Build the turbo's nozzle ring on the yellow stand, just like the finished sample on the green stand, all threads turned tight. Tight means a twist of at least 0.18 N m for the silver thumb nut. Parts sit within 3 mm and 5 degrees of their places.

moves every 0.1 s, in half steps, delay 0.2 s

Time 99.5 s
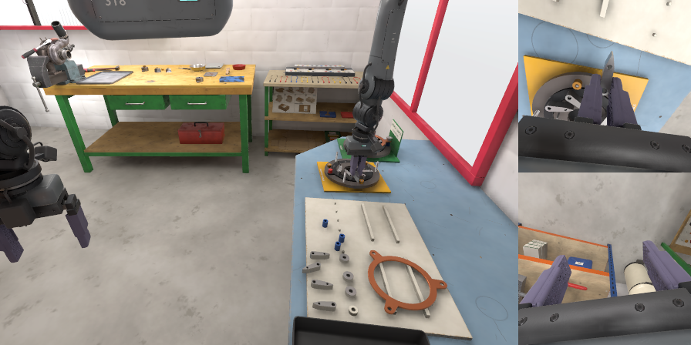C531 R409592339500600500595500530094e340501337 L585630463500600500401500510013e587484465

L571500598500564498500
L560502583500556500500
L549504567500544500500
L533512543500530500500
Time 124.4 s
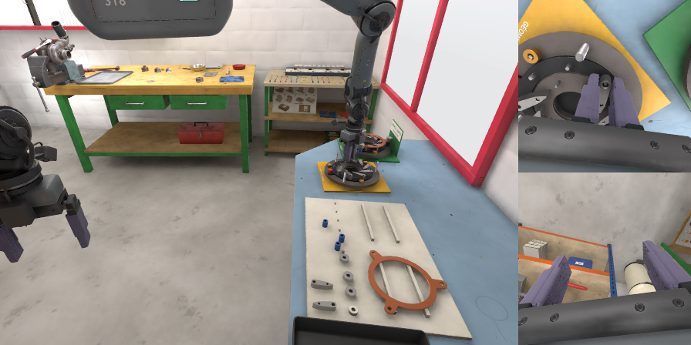C531 R409592339500600500595500530094e340501337 L592642509500600500584500554017e578507473

L492456477500510500500
L483466456500520500500
L472482426500534500500
L462496403500544500500
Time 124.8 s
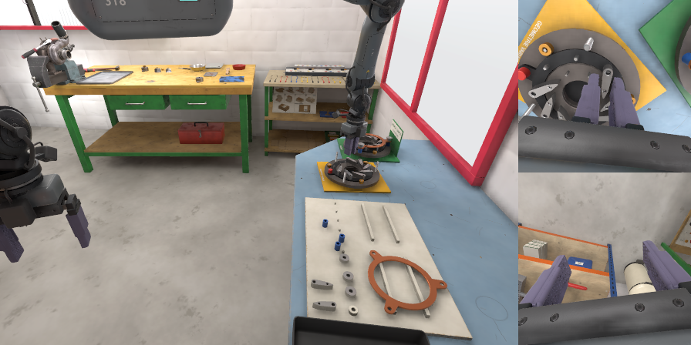C531 R409592339500600500595500530094e340501337 L591633507500600500586500550017e582498471

L455500388500550502500
L452500382500554502500
L452500380500556500500
L452500380500556500500
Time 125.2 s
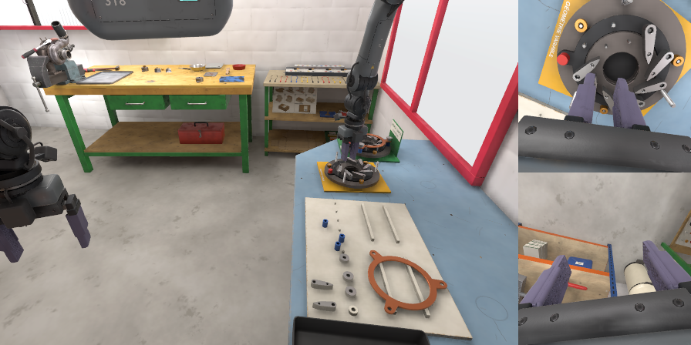C531 R409592339500600500595500530094e340501337 L583631487500600500598500521026e585488467

L452500380500556500500
L452500380500554500500
L452502380500554502500
L452502380500556502500
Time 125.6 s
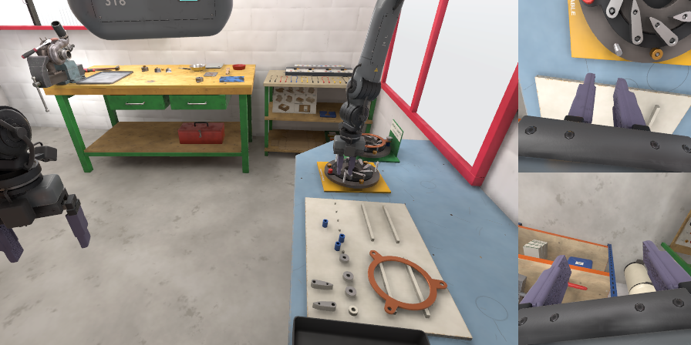C531 R409592339500600500595500530094e340501337 L572631461501600500598500478026e586487465

L452500380500556500500
L452500380500554500500
L452500382500554500500
L452500380500554500500
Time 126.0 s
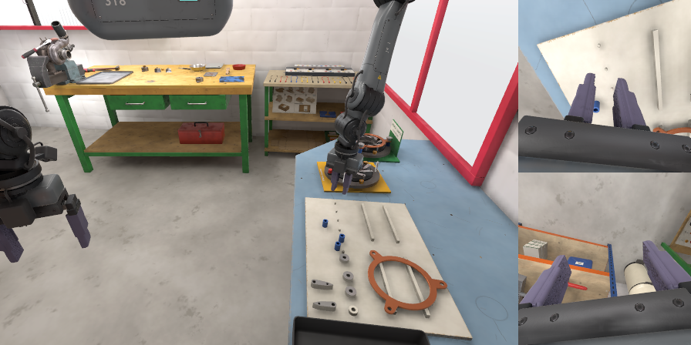C531 R409592339500600500595500530094e340501337 L562631434500600500580500439026e586494461

L452502380500554500500e490566437
L452502380500554500500
L452500380500554500500
L452500382500554500500
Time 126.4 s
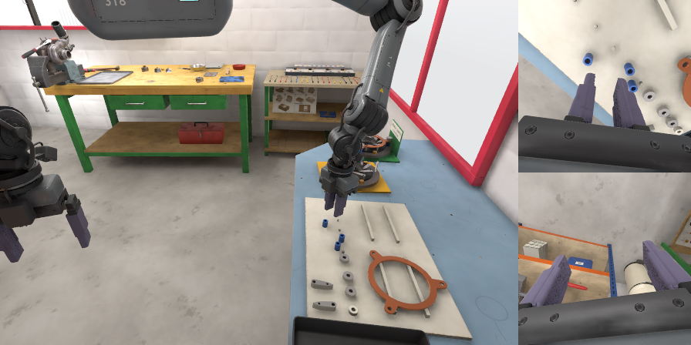C531 R409592339500600500595500530094e340501337 L551631408500600500548500412026e584508451

L455508386500554500500
L456516392500550500500
L461528409500542500500
L470538428500534500500
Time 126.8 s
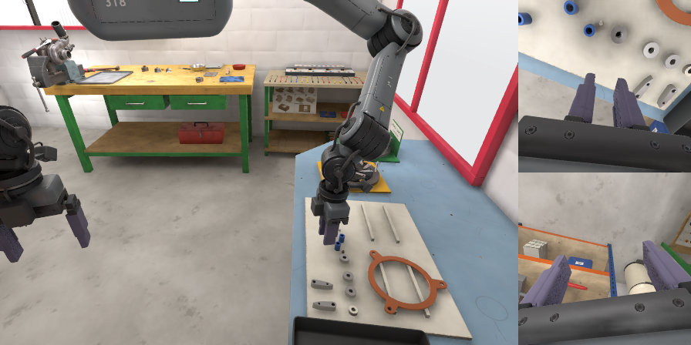C531 R409592339500600500595500530094e340501337 L540632381500600500508500400026e578521432

L482538452500522500500
L489532471500512500500
L496522488
L500512498
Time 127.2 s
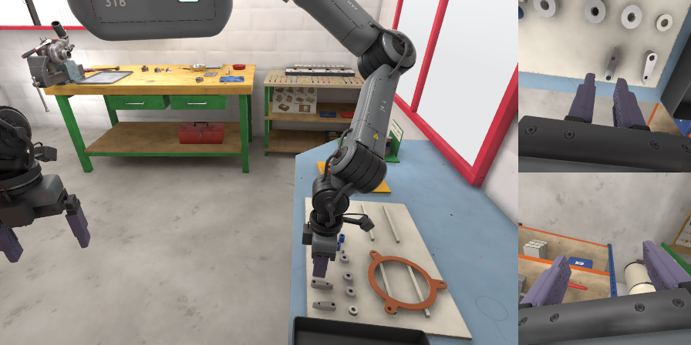C531 R409592339500600500595500530094e340501337 L534639365500600500481500402026e569529417

L500506502
hold
L500500500
hold
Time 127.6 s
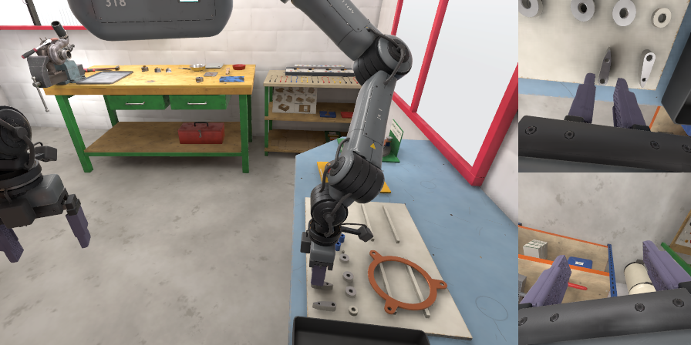C531 R409592339500600500595500530094e340501337 L533642363500600500479500402026e567531415

hold
L500502500
L500508502500502500500
L498516502
L498522502
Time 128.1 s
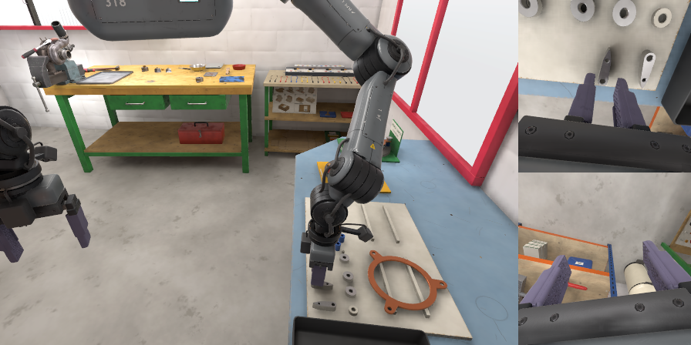C531 R409592339500600500595500530094e340501337 L533643363500600500479500402026e567531415

L498522502
L500520502
L500514500
hold
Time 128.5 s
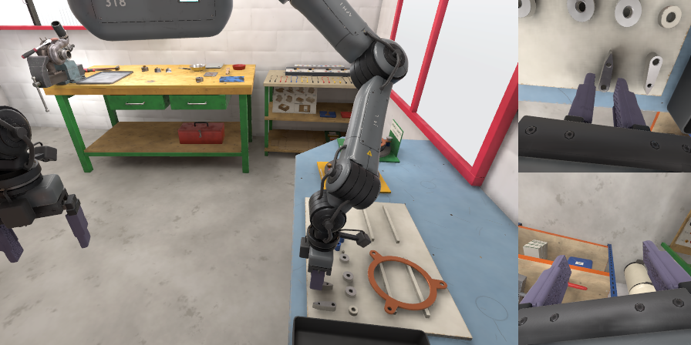C531 R409592339500600500595500530094e340501337 L533647364500600500478500402026e565533415

L500502498
L500500500500500500474
L500500500
hold
hold
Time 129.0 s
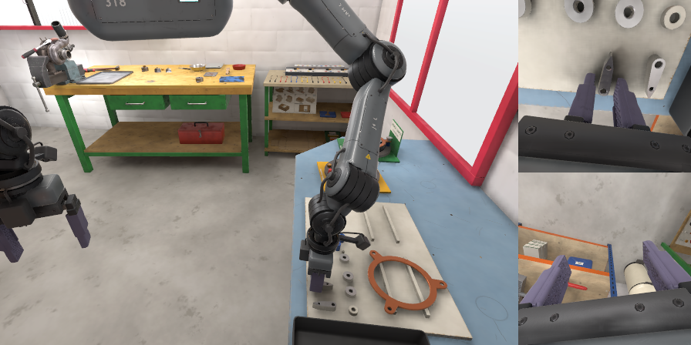C531 R409592339500600500595500530094e340501337 L533649364500600500478500402026e565534414

hold
hold
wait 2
L500494500
L500484500
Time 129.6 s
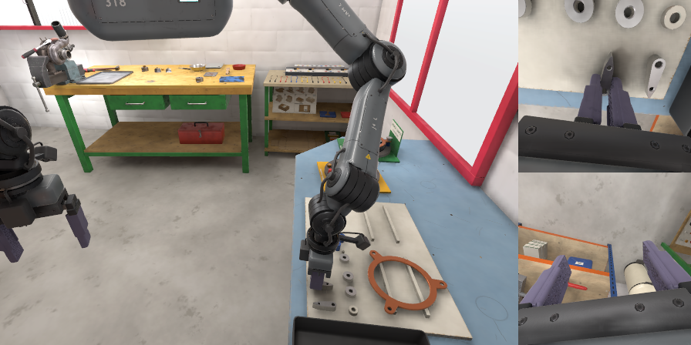C531 R409592339500600500595500530094e340501337 L533649364500600500478500402013e565534414

L502462502
L506442509e531470513
L511432531e541460528
L519436556500502500500
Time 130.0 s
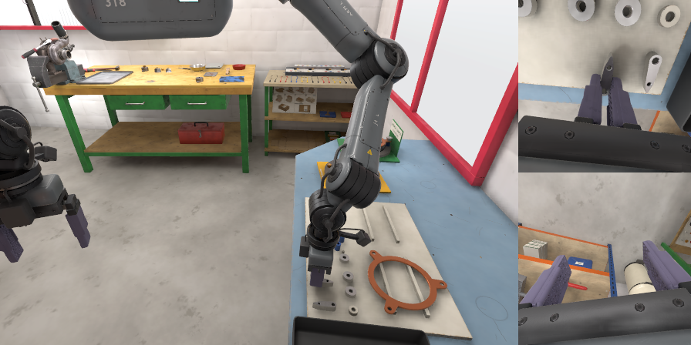C531 R409592339500600500595500530094e340501337 L533645364500600500478500402013e567532415

L528452587
L536472610
L540488621
L540498623500502500500
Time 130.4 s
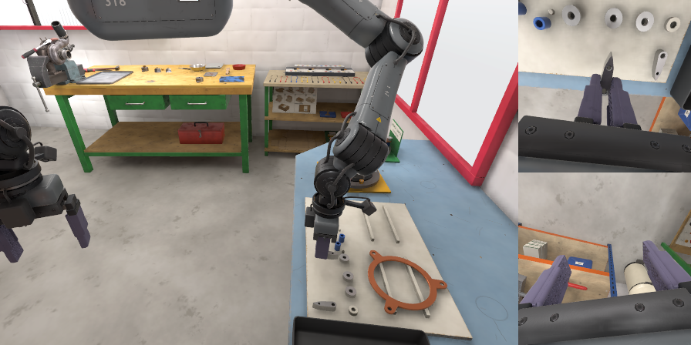C531 R409592339500600500595500530094e340501337 L537631375500600500478500403013e577522426

L540500623
L540500623500502500500
L543500625
L543500625500502500500
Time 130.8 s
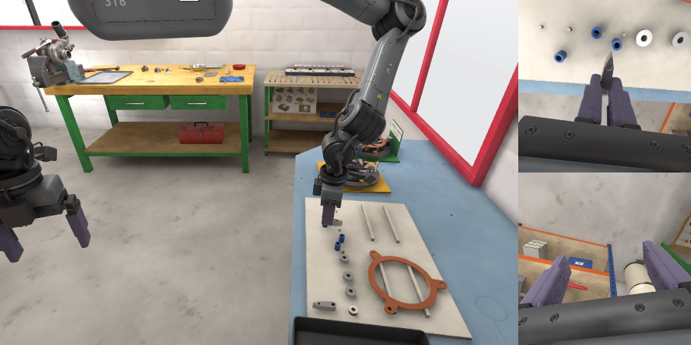C531 R409592339500600500595500530094e340501337 L546630403500600500477500403013e584510446

L540500623
L540500623
L543500625500502500500
L543500625
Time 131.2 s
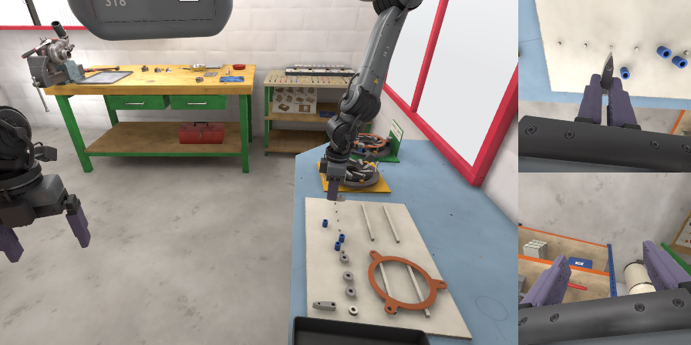C531 R409592339500600500595500530094e340501337 L555630430500600500476500403013e586496459

L542500623500502500500
L540500623
L541500625
L543500625500502500500
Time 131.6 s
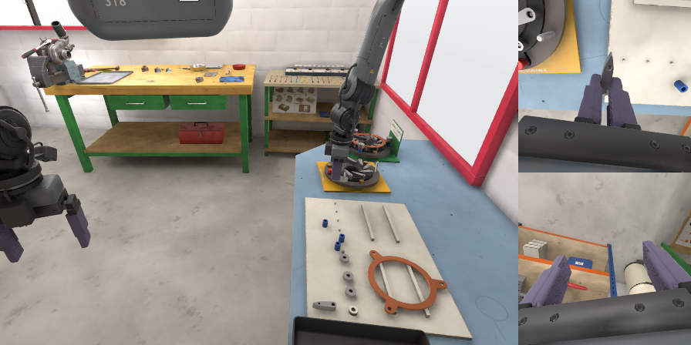C531 R409592339500600500595500530094e340501337 L565630458500600500474500403013e586487465

L542500623
L539500617
L533500602500502498500
L526502583
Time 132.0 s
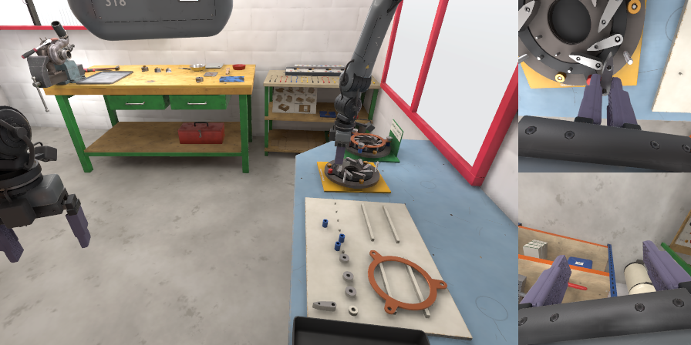C531 R409592339500600500595500530094e340501337 L574630485500600500473500404013e585487467

L517514556
L511522533
L505526515
L503526506e493530497
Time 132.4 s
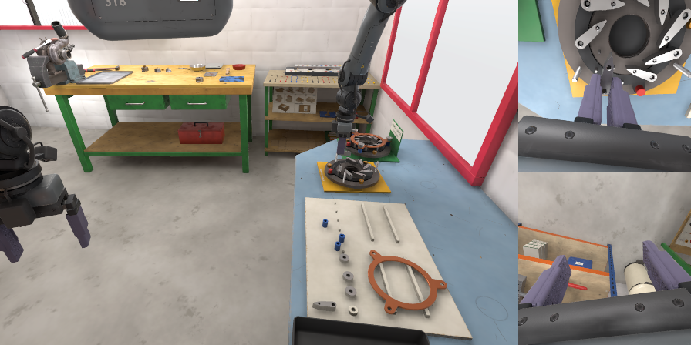C531 R409592339500600500595500530094e340501337 L580631504500600500472500404013e583494470

L500520500
L502512498
hold
hold
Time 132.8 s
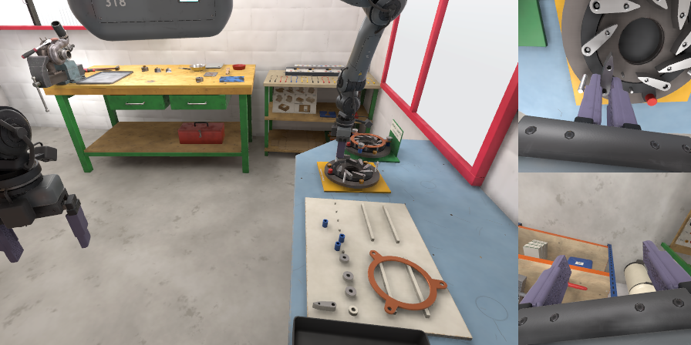C531 R409592339500600500595500530094e340501337 L581636506500600500472500404013e582501470

L500500500
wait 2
L500502500
L500506500
L498512500
L498518500500498500500
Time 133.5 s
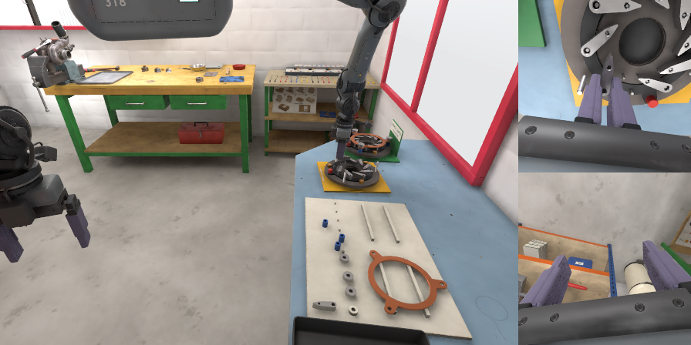C531 R409592339500600500595500530094e340501337 L581637506500600500472500404013e581501470

L498520500
L500518500
L500512502
L500506502
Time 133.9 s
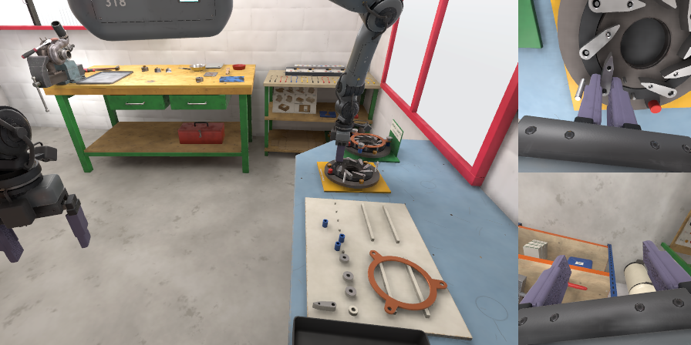C531 R409592339500600500595500530094e340501337 L581641506500600500473500404013e580505470

hold
hold
L498502500500500500510
L498502500500500500504
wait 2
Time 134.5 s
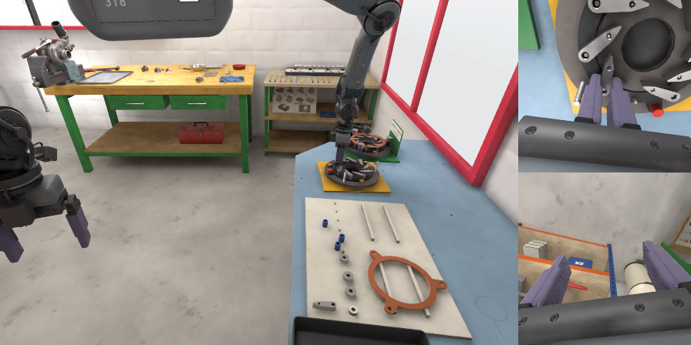C531 R409592339500600500595500530094e340501337 L581642506500600500473500404013e579506470

hold
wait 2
L500494500
L500484500
L502464498500502500500
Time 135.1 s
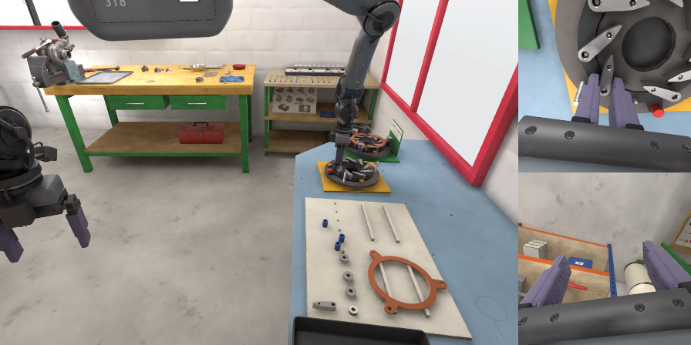C531 R409592339500600500595500530094e340501337 L581643506500600500473500404017e579507470

L501450494500504500509
L496454474500514500500
L488468449500526500500
L478484416500542500500
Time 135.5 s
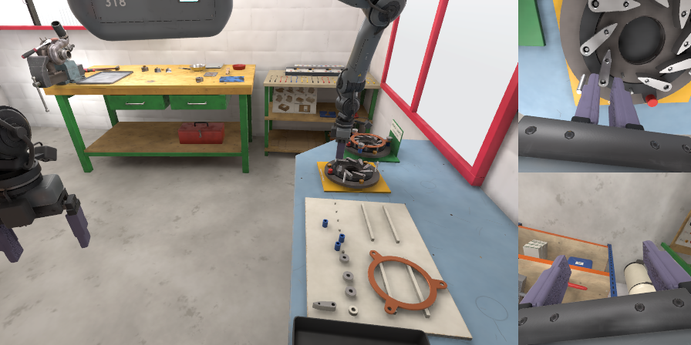C531 R409592339500600500595500530094e340501337 L581635505500600500472500404017e582499470

L472496393500556502500
L470500377500564502500
L469500373500568500500
L469500373500570500500
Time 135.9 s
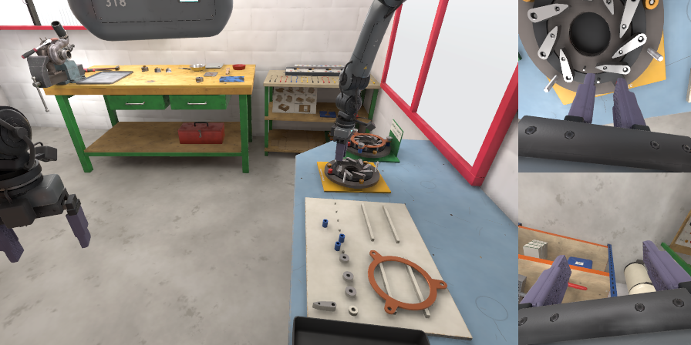C531 R409592339500600500595500530094e340501337 L576631489500600500444500417026e585489467

L467502372500570500500
L469500371500568500500
L469500371500568502500
L469500371500568502500
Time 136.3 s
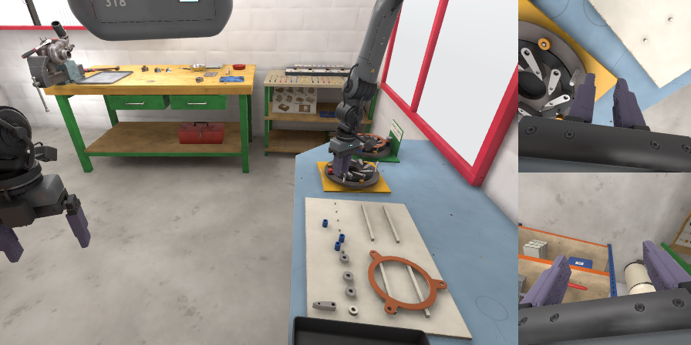C531 R409592339500600500595500530094e340501337 L569631460501600500410501457026e586487465

L467500374500568500500
L467502374500568500500
L469502373500568500500e499550445
L469500371500568500500
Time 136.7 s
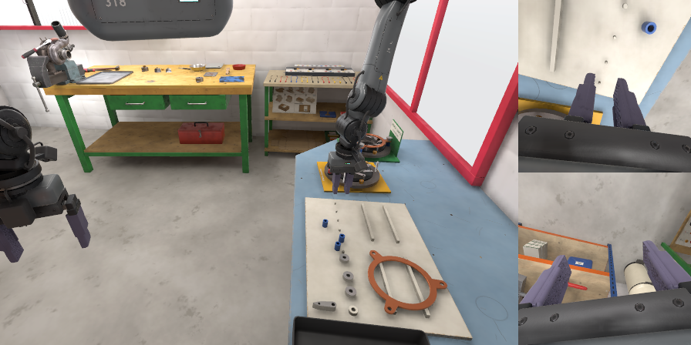C531 R409592339500600500595500530094e340501337 L562631432500600500400500508026e587494459

L469500371500568500500
L467500374500568500500
L467500374500568500500
L469500371500568500500
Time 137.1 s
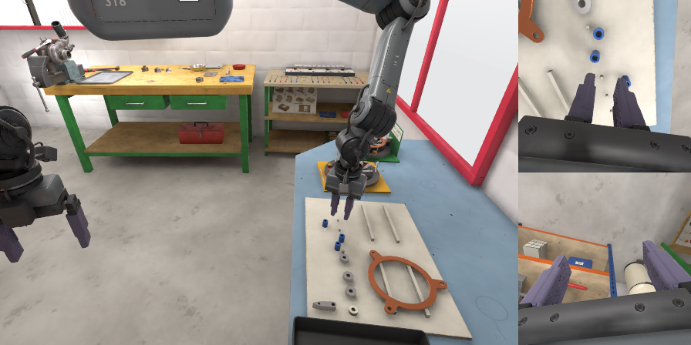C531 R409592339500600500595500530094e340501337 L555631404500600500418500558026e585506446

L469502373500568500500
L470506375500566500500
L469514382500562500500
L473526399500554500500
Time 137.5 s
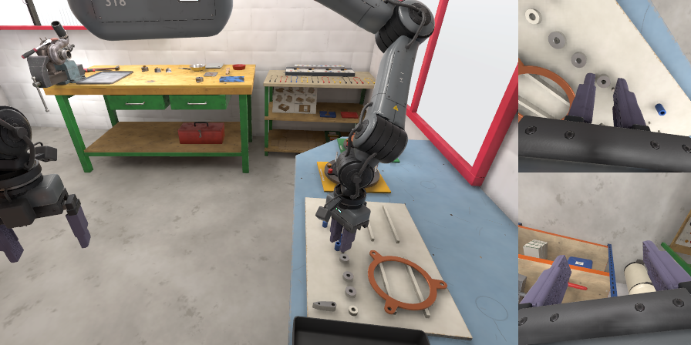C531 R409592339500600500595500530094e340501337 L548631375500600500459500591026e580516425

L479538420500544500500
L487540447500530500500e459510436
L493532469500518498500e470500450
L499522484e481498471
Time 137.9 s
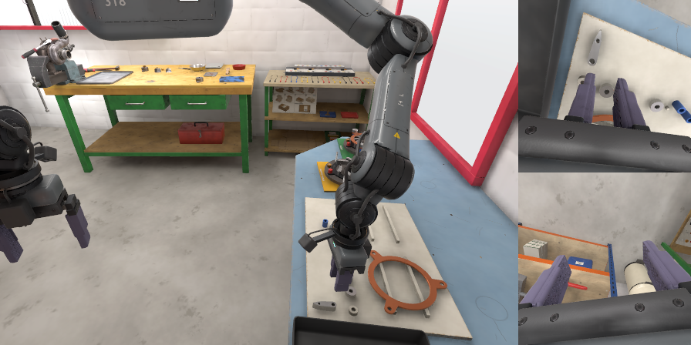C531 R409592339500600500595500530094e340501337 L542637352500600500499500600026e569522405

L499514496e492498487
hold
hold
L500500500
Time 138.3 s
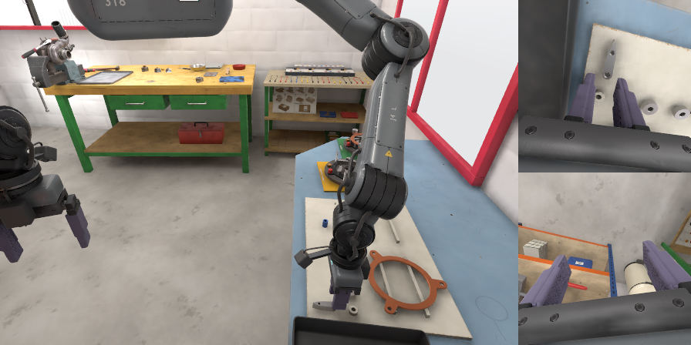C531 R409592339500600500595500530094e340501337 L541642348500600500507500600026e564522397

hold
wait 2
L500504502
L498508502500502500500e497498494
L498516502e492498487
